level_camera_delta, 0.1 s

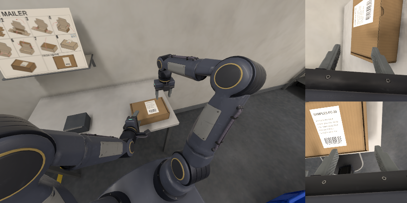R 67 476 476, 1 100 -3, 97 -1 25, 70. L -86 520 343, 13 40 91, 9 91 -41, 60. Base. Camera 665, 0 74 67, 100 0 0

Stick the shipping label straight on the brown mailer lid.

done
